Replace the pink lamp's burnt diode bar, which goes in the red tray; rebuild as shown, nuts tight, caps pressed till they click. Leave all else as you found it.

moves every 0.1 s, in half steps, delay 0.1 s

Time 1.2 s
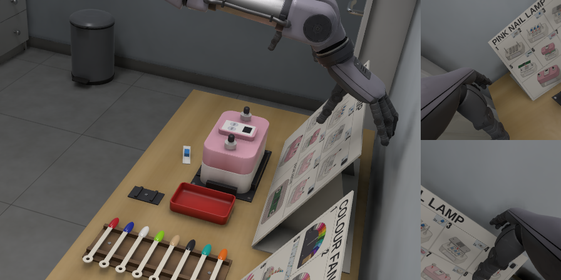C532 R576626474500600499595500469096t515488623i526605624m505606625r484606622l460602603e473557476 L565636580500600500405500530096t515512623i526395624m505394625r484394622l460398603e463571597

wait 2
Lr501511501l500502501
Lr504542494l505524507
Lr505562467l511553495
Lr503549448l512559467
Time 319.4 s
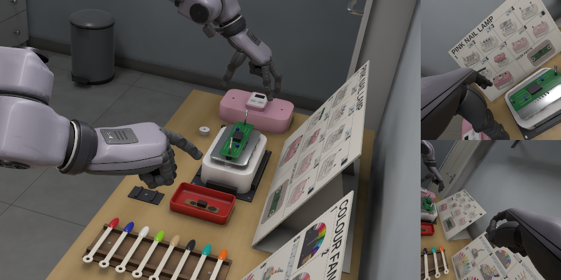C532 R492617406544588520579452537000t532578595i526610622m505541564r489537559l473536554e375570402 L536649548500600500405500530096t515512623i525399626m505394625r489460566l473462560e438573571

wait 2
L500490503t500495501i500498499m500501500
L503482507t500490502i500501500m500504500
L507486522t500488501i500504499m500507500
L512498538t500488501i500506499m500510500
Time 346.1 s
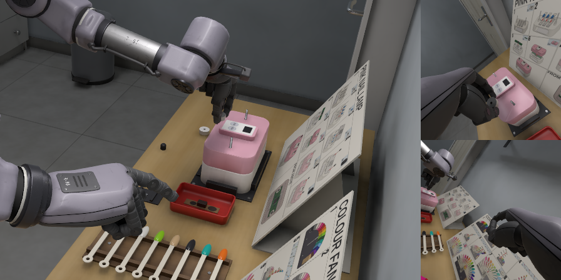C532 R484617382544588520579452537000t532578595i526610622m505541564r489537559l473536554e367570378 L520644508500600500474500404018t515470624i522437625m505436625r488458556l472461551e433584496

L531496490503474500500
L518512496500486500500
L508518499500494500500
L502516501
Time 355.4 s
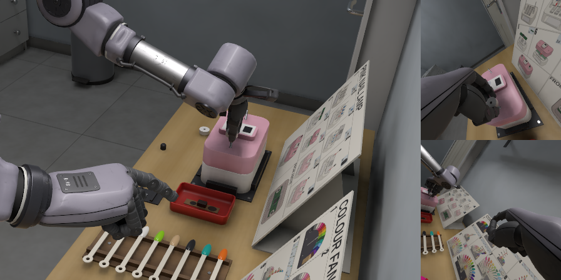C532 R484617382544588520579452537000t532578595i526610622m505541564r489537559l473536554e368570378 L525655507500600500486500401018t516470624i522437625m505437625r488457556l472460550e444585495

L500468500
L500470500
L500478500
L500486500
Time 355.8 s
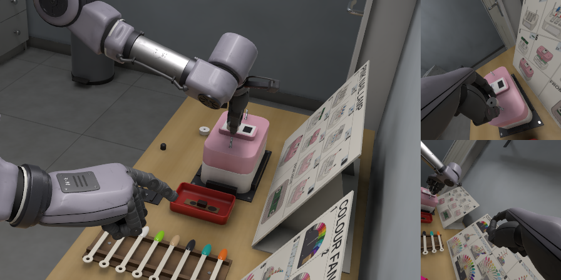C532 R484617382544588520579452537000t532578595i526610622m505541564r489537559l473536554e368570378 L525649507500600500486500401018t516470624i522437625m505437625r488457556l472460550e442585495

L500490500t502474490
hold
L500498500
hold
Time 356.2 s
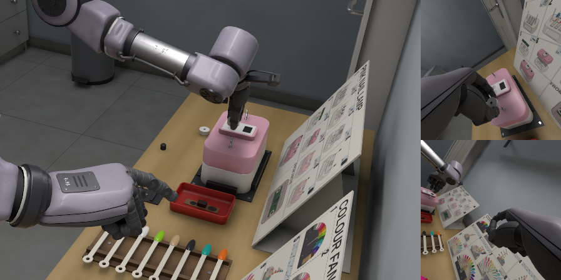C532 R484617382544588520579452537000t532578595i526610622m505541564r489537559l473536554e368570378 L525647507500600500486500401018t515470624i522437625m505436625r488457556l472460550e442585495

hold
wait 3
L500502500
L499506502500498500500
L499518502
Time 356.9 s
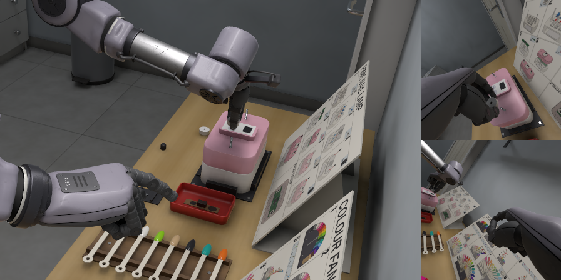C532 R484617382544588520579452537000t532578595i526610622m505541564r489537559l473536554e368570378 L525648507500600500487500401018t515470624i522437625m505436625r488457556l472460550e442585495

L500526500
L500526500
L500520500
L500516500
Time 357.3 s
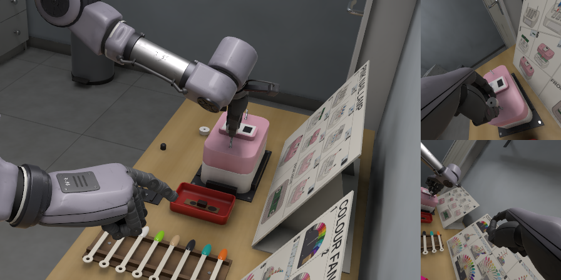C532 R484617382544588520579452537000t532578595i526610622m505541564r489537559l473536554e368570378 L525653507500600500487500401018t515470624i522437625m505436625r488457556l472460550e443585495

L500512500
L500508500
L500508500
L500508500
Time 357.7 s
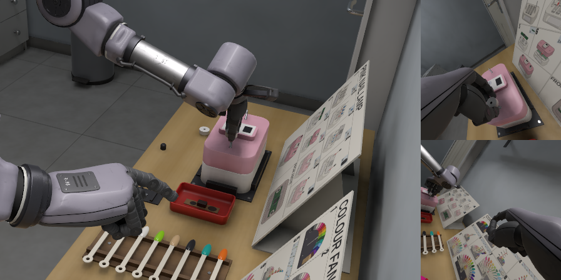C532 R484617382544588520579452537000t532578595i526610622m505541564r489537559l473536554e368569378 L525655507500600500487501401018t515470624i522437625m505436625r488457556l472460550e444585495

L500510500
hold
L498510499
hold
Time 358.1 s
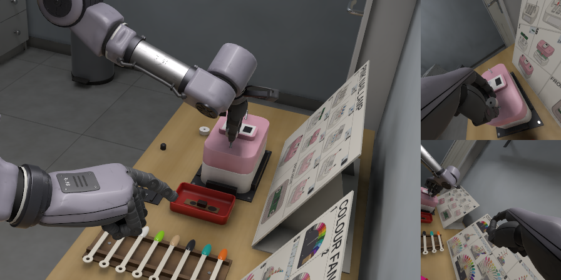C532 R484617382544588520579452537000t532578595i526610622m505541564r489537559l473536554e368569378 L525655507501600501487501401017t514470624i522438625m505436625r488457556l472460550e444585495

hold
L498502499
L498492499
L498480499
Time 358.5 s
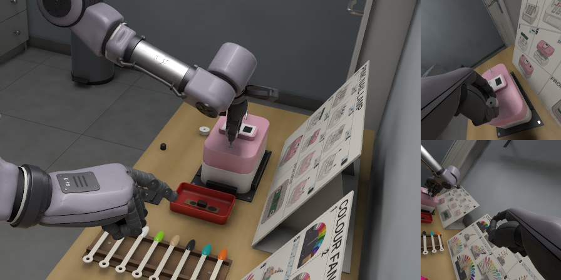C532 R484617382544588520579452537000t532578595i526610622m505541564r489537559l473536554e368570378 L525654507500600500487500401018t514470624i522437625m505436625r488457556l472460550e444585495

L500468500
L500470500
L500478500
L500486500
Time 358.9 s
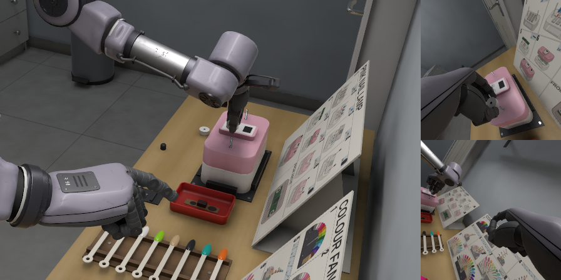C532 R484617382544588520579452537000t532578595i526610622m505541564r489537559l473536554e368570378 L525648507500600500487500401018t514470624i522437625m505436625r488457556l472460550e442585495

L500492500
L500494500
hold
hold
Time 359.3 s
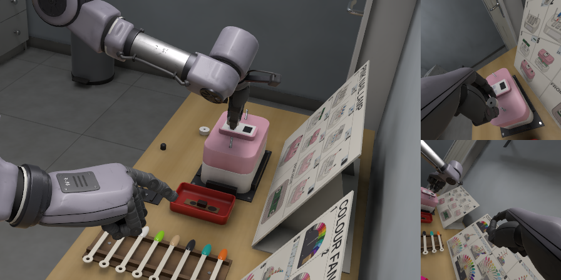C532 R484617382544588520579452537000t532578595i526610622m505541564r489537559l473536554e368570378 L525647507500600500487500401018t514470624i522437625m505436625r488457556l472460550e442585495

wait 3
Lt505474491i499515495
hold
hold
L503502500
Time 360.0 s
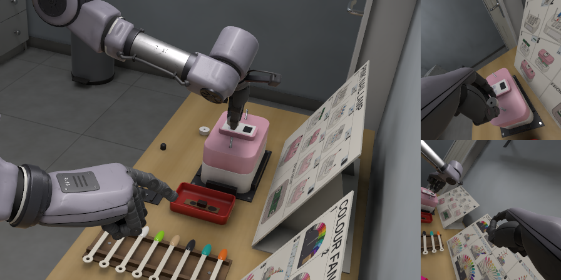C532 R484617382544588520579452537000t532578595i526610622m505541564r489537559l473536554e368570378 L525647507500600500487500401018t516470624i522437626m505437625r488457556l472460550e442585495

L503506500
L503516500
L500524500t502475491
L500526500
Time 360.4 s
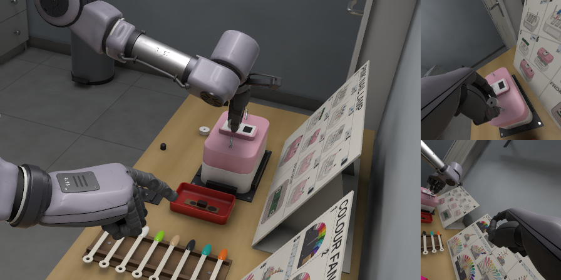C532 R484617382544588520579452537000t532578595i526610622m505541564r489537559l473536554e368570378 L525651507500600500487500401018t516470624i522437626m505437625r488457556l472460550e443585495

L500520500
L500514500t503476492i499514495m500511496
L500512500
L500510500
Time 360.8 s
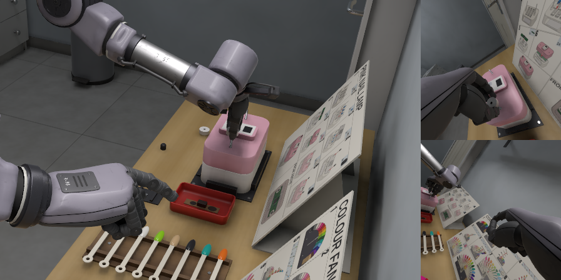C532 R484617382544588520579452537000t532578595i526610622m505541564r489537559l473536554e368570378 L525654507500600500487500401018t515470624i522437625m505436625r488457556l472460550e444585495

L500508500t503477492m500510496
L500508500t503478492i499513495
L500508500t503479493m500509496
Lt503478493m500510496
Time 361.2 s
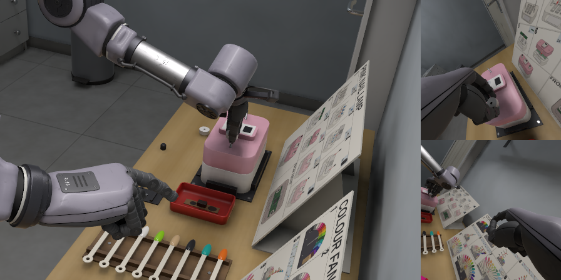C532 R484617382544588520579452537000t532578595i526610622m505541564r489537559l473536554e368570378 L525656507500600500487500401018t515470624i522437625m505436625r488457556l472460550e445585495

Lt503475491i499514495m500511495
Lt503474490i499515495m500512495
hold
Lt503473490
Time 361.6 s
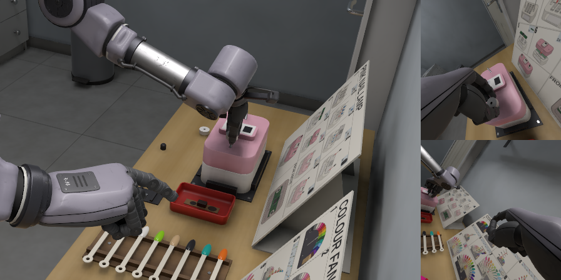C532 R484617382544588520579452537000t532578595i526610622m505541564r489537559l473536554e368570378 L525656507500600500487500401018t515470624i522437625m505437625r488457556l472460550e445585495

L500502500499488502500
L500504500499472502500
L500506500500448500500t503475491m500511495
L499506502500426500500
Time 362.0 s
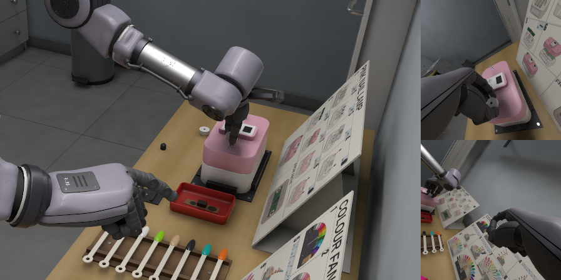C532 R484617382544588520579452537000t532578595i526610622m505541564r489537559l473536554e368570378 L525657507500600500509500400018t515470624i522437625m505437625r488457556l472460550e450585494

L499508502500412500500
L499508502500410500500t503476491i499514495
L497506500500426503500
L497506500500446503500
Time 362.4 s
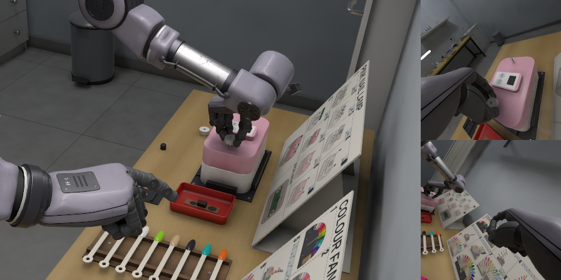C532 R484617382544588520579452537000t532578595i526610622m505541564r489537559l473536554e367570378 L525659507500600500569500427018t515470624i522437625m505437625r488457556l472460550e465584495

L497510500499470502500
L500512500499492502500
L500508500499516502500
L500502500500536500500t504474491
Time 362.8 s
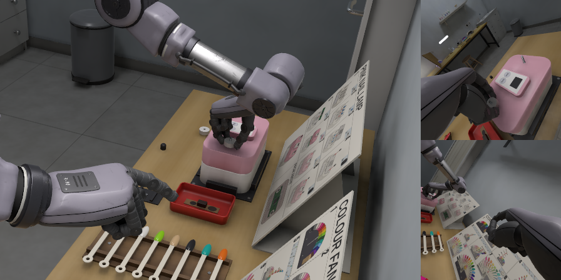C532 R484617382544588520579452537000t532578595i526610622m505541564r489537559l473536554e368570378 L525661508500600500569500427018t515470624i522438625m505437625r488457556l472460550e468583496

L498502499498562499500
L501502498500584500500
L501502498500596500500
L501502498500604497500
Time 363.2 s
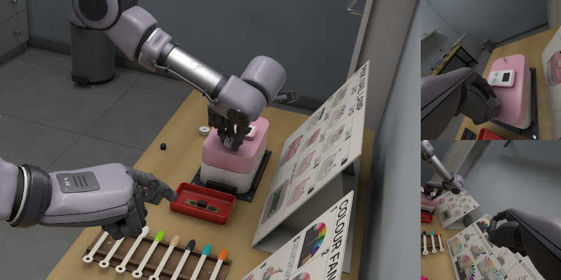C532 R484617382544588520579452537000t532578595i526610622m505541564r489537559l473536554e368570378 L525661507499600499522500402018t516470624i522437625m505437625r488457556l472460550e455585494

L500502497500606497500
L500502497501606498500
L500502497501606498500
L498502499498610499500
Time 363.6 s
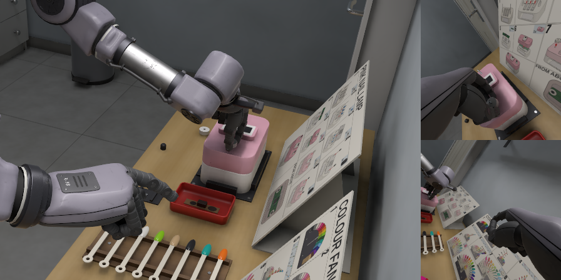C532 R484617382544588520579452537000t532578595i526610622m505541564r489537559l473536554e368570378 L525661507499600500446500416018t516470624i522437625m505437625r488457556l472460550e436585500

L498502499498608499500
L497502498498608499500
L497502498497600498500t502474490m500510496
L497500498497592498500
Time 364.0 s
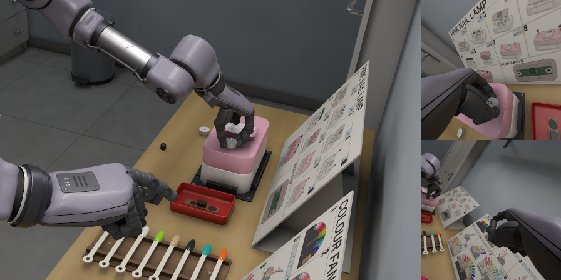C532 R484617382544588520579452537000t532578595i526610622m505541564r489537559l473536554e368570378 L525661506499600500401499487018t515470624i522437625m505437625r488457556l472460550e427583513

L497500500498590499500
L497502500498590499500
L497502500498592499500
L497502500498594499500
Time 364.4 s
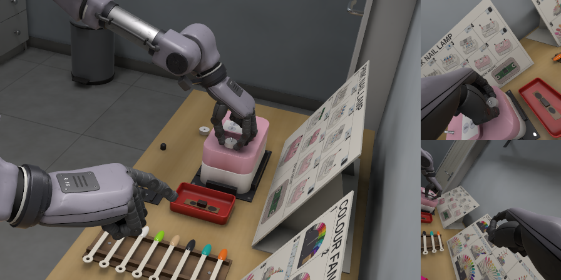C532 R484617382544588520579452537000t532578595i526610622m505541564r489537559l473536554e368570378 L524661507500600501410500544018t515470624i522437625m505436625r488457556l472460550e430581528

L497502500499600502500t503474490i499515495m500512496
L497502500499604502500
L499502502498608503500
L499500502498606503500
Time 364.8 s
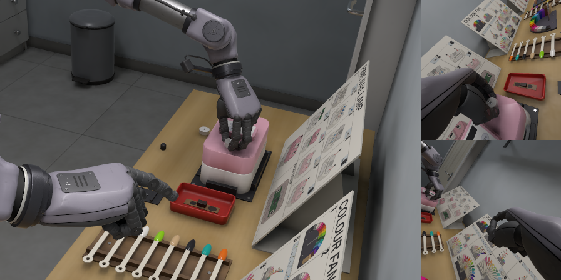C532 R484617382544588520579452537000t532578595i526610622m505541564r489537559l473536554e368570378 L524661507501600501467499594018t515470624i522437625m505436625r488457556l472460550e446578540

L499500502499606502500
L499502502499608502500t503475491i499514495m500511495
L500502500500608503500
L500502500500606503500t503477492i499513496m500510496
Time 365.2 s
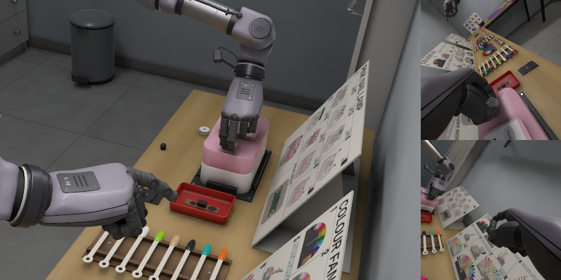C532 R484617382544588520579452537000t532578595i526610622m505541564r489537559l473536554e368570378 L524661507501600500553499585018t515470624i522437625m505436625r488457556l472460550e464580531

L500502500500608503500
L499500502500602503500
L500500500503594502500
L498502499503570502500
